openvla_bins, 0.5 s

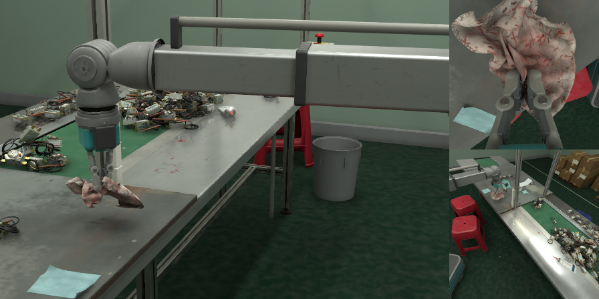R -198 55 1050, 0 95 31, 90 -13 41, 4. Camera 1217, 1 -95 -31

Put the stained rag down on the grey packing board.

128 167 141 128 128 128 20
